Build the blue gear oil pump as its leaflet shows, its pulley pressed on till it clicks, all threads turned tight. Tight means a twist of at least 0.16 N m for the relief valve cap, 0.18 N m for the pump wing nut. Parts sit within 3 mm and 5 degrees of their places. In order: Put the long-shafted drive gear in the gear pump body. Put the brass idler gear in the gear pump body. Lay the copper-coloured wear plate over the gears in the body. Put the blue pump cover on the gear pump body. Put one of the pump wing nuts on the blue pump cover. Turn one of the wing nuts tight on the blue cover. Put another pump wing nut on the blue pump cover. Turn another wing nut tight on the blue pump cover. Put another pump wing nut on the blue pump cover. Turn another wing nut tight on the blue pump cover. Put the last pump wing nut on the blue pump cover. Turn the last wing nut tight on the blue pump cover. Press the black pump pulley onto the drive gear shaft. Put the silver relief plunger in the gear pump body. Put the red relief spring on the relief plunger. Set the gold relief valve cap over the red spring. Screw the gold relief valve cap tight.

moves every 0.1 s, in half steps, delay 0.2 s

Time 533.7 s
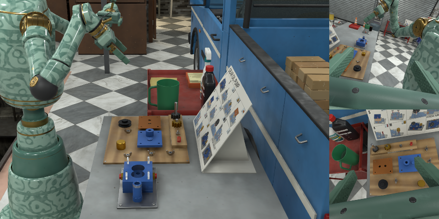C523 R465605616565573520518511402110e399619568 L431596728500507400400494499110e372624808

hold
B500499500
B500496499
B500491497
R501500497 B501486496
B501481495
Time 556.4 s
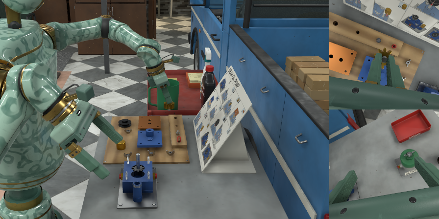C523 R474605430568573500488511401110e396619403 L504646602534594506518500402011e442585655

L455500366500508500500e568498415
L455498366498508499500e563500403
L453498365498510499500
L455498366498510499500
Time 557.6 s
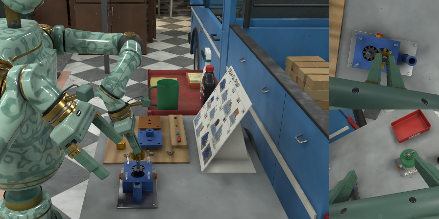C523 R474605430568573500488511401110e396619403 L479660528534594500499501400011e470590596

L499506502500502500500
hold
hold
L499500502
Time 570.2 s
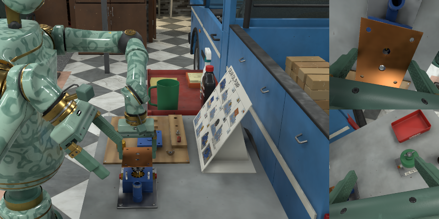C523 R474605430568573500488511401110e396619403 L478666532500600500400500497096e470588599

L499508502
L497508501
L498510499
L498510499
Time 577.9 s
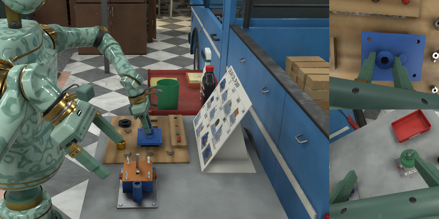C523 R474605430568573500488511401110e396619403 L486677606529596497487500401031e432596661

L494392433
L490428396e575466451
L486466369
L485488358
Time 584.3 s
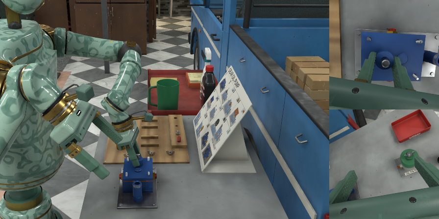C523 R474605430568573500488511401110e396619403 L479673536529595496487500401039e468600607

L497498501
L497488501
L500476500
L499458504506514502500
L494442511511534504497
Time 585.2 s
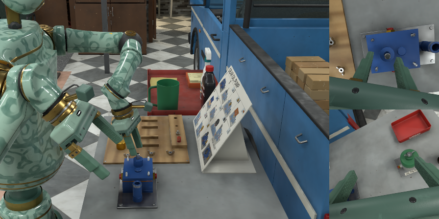C523 R474605430568573500488511401110e396619403 L478661540526596496464506407040e469589611

L466512605522590511500
L467532601521590513500
L475556578519592512500
L482574549517592512500
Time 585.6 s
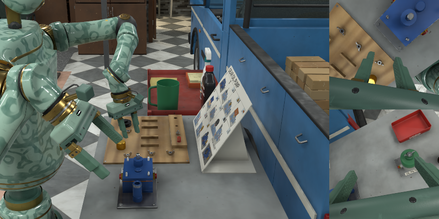C523 R474605430568573500488511401110e396619403 L471658560518598496414514450037e462578629

L490574524513592513500
L495564509510590514500
L495548503509576511500e514518475
L496534501505558510500e509520486
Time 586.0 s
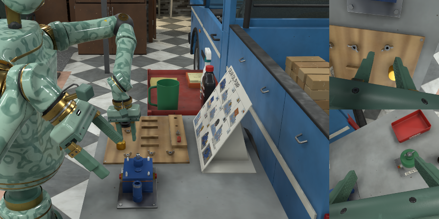C523 R474605430568573500488511401110e396619403 L467672572508600498402508517037e460580634

L497518501502532507500
hold
L500500500500502500500
hold
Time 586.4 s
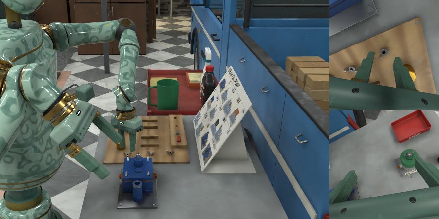C523 R474605430568573500488511401110e396619403 L467681572500600500418500557037e462583630

L500500500500500500494
L499504497500504500500
L499514496500508500500
L499522497500508500500
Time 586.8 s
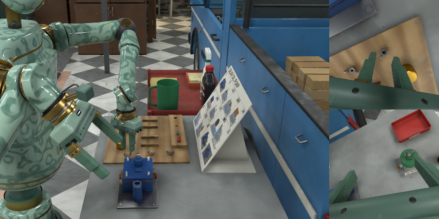C523 R474605430568573500488511401110e396619403 L467681572500600500419500558031e462583630

L500528500500506500500e500528500
L500526500e498530506
L498520499e496530505
L500510500
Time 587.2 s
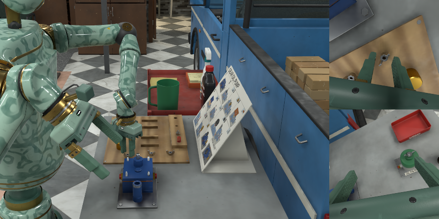C523 R474605430568573500488511401110e396619403 L467686571499600500422499563031e463587628

hold
L500500500
L500500500499500497469
hold
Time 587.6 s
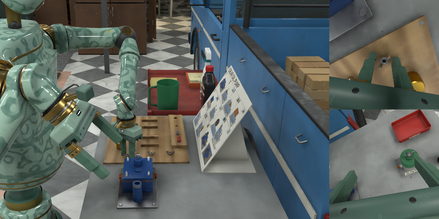C523 R473605430568573500488511401110e396619403 L467688571500600500422500562031e462590629

L498498499500500500500
hold
L500500500
hold
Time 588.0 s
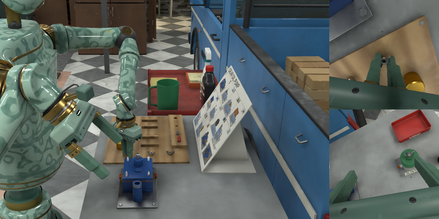C523 R474605430568573500488511401110e396619403 L467688571500600500422500562013e462590629

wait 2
L500492500
L500486500
L500478500
L498470499500496500500
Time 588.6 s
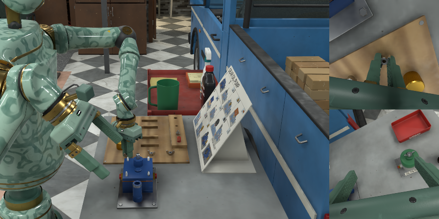C523 R474605430568573500488511401110e396619403 L467687571500600500422500562013e462590629

L498462499500480500500
L500456500500458500500
L497448501500432500500
L498442499498414499500
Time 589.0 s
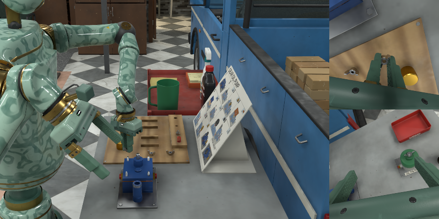C523 R474605430568573500488511401110e396619403 L467680571500600500416500554013e462587631

L500438494498406499500
L501438485498402499500
L501442471500402500500
L503452457499402502500e516500471
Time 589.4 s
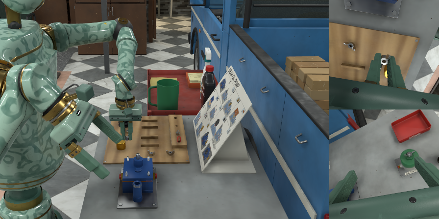C523 R473605430568573500488511401110e396619403 L467668570501600500400501493013e459584636

L506468443498404499500e524506459
L506482435498404499500
L506494435498404499500
L506500437498402499500
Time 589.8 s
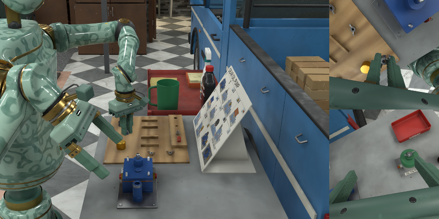C523 R473605430568573500488511401110e396619403 L468659561500600500430500429013e462584631

L504508442499402497500
L503514453499404497500
L503522465498404499500
L504528476498402499500
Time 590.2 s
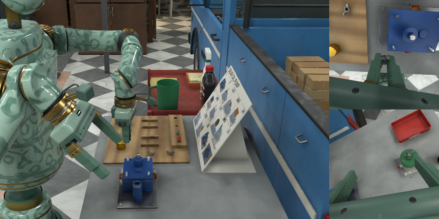C523 R474605430568573499488511401110e396619403 L469659548500600500494500400013e466591619

L500530487498402499500
L500526494499406497500
L499518497499422497500
L498514499500444500500
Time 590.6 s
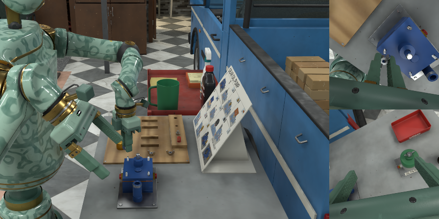C523 R474605430568573500488511401110e396619403 L469665543499600500562500422013e466602615

L500508500500470500500
hold
hold
hold
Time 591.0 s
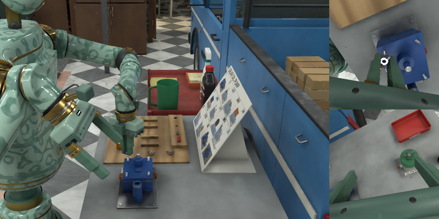C523 R474605430568573500488511401110e396619403 L470668543500600500585500448013e465608614

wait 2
L499502502
L499506502
L499508502
L500508500
L500510500
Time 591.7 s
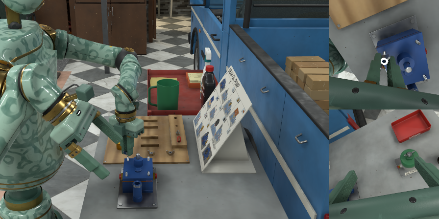C523 R474605430568573500488511401110e396619403 L470668543500600500585500447013e465608614

L500510500
L499508502498500499500
L500508500
L500508500
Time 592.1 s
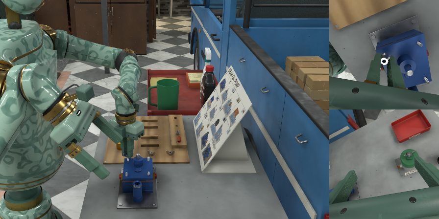C523 R474605430568573500488511401110e396619403 L470671543500600500585500447013e464609614

L500510500
L500510500
L498508499
hold
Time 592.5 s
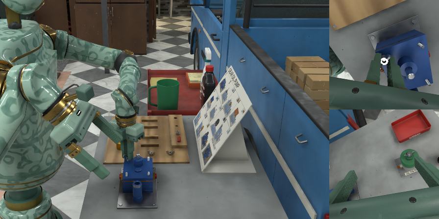C523 R474605430568573500488511401110e396619403 L470673543500600499585500447013e464611615

L500502500500500500500
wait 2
L500502500500550500500
L500502500502598501500
L500502500502618501500
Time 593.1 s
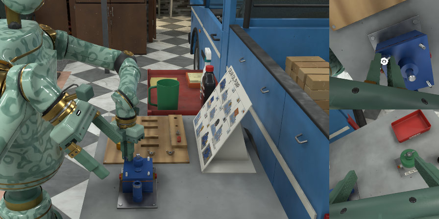C523 R473605430568573500488511401110e396619403 L470674543500600500585500448013e463611615

L500502500503620499500
L500502500503622499500
L500502500502622501500
L500502500502622501500
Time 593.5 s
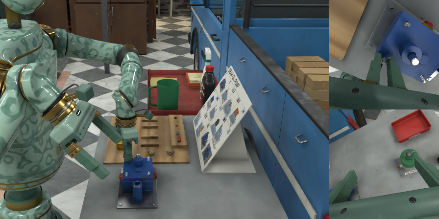C523 R473605430568573500488511401110e396619403 L470674543499600500522500403013e466603613

L500502500503620499500
L500502500503620499500
L500502500504620499500
L500502500504620499500
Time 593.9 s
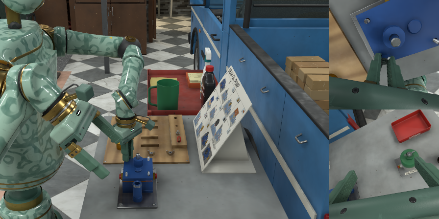C523 R473605430568573500488511401110e396619403 L470674543500600500438500422013e468595611

L500502500502620501500
L499502502502620501500
L499502502503620499500
L499502502503620499500
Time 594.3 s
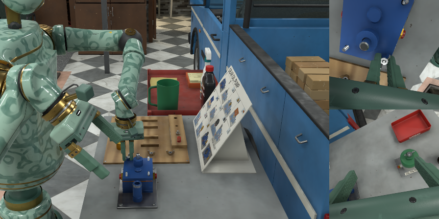C523 R473605430568573500488511401110e396619403 L470674543500600500400500499013e469587608

L499502502504620499500
L499502504504620499500
L499502504504620501500
L499502504504620501500
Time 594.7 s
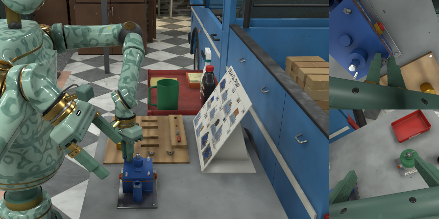C523 R473605430568573500488511401110e396619403 L469674543501600499437501577013e470581604

L500502506504612501519
L500502506502570501500
L499500502503526499500
hold
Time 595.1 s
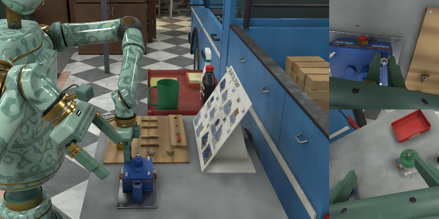C523 R473605430568573500488511401110e396619403 L469674543500600499518501598027e469575601

L501496498500494500500
L503480499498460499500
L502468501498424499500
L500472500498400499500
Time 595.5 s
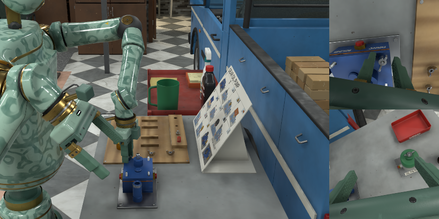C523 R474605430568573500488511401110e396619403 L469674543501600499528500596032e469575600

L498486499498388499500
L498496499498384499500
L500500500498384499500
L500500500498384499500
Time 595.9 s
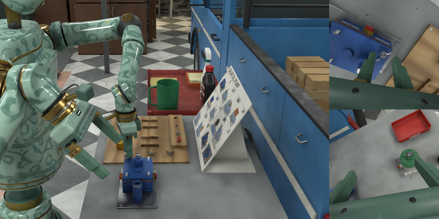C523 R473605430568573500488511401110e396619403 L470669543501600500461500592032e469575604

L498500499498384499500
L498500499496384499500
L500500500498382499500
L497500501498382499500
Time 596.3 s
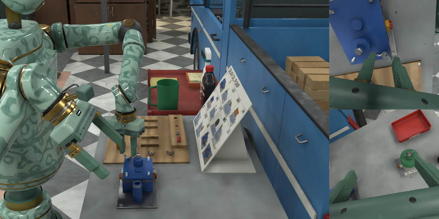C523 R474605430568573500488511401110e396619403 L470669543500600501405500531032e469580607

L498500499498384499500
L498500499499384497500
L500500500499384497500
L498500499498384499500
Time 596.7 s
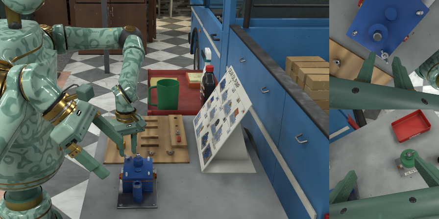C523 R474605430568573500488511401110e396619403 L470669543499600500415500447032e469587610

L498500499498384499500
L498500499498384499500
L498500499498384499500
L498500499498384499500
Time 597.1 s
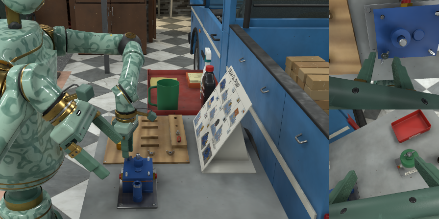C523 R474605430568573500488511401110e396619403 L470669543499600500485500401032e468594612

L498500499498384499500
L500500500498384499500
L501500498498384499500
L499498497498384499500
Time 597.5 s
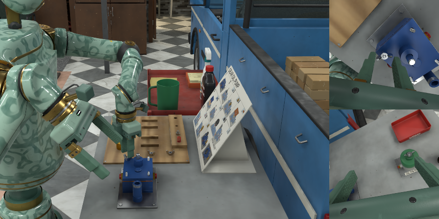C523 R474605430568573500488511401110e396619403 L470669543499600499566500425032e466602614

L498502499500392500500
L500518500500432500500
L500530500500474500500
L500524500
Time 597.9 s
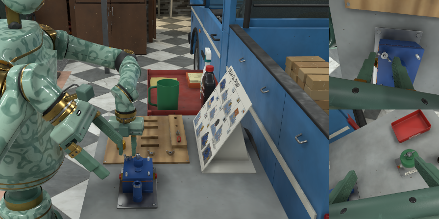C523 R474605430568573500488511401110e396619403 L470669543500600499600500499032e464611615

L498512499500502500468
hold
hold
hold
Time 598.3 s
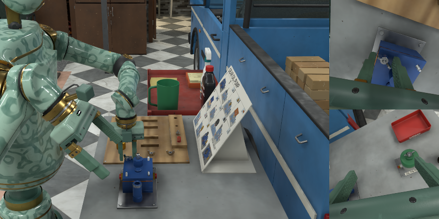C523 R474605430568573500488511401110e396619403 L470674543500600499599500511021e462614615

L497500501500508500500
L497500501500546500500
L497500501500588500500
L497500501502608501500
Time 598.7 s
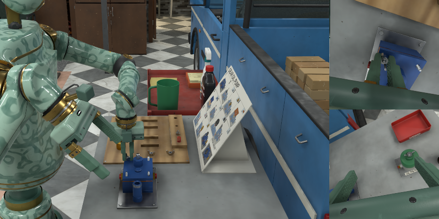C523 R474605430568573500488511401110e396619403 L470674543499600499600501508013e462614614

L499502502503612499500
L499502502503612499500
L499502502503612499500
L499502502502612501500
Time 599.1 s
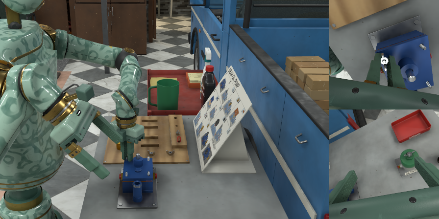C523 R474605430568573500488511401110e396619403 L470674543499600499580500440013e465607614

L501502503502612501500
L501502503503612499500
L501502503503612499500
L501502503504612499500
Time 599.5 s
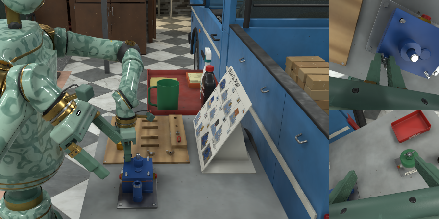C523 R473605430568573500488511401110e396619403 L469674543499600499510499401013e467599613

L501502503504612499500
L501502503503612499500
L501502503503612499500
L501502503503612499500
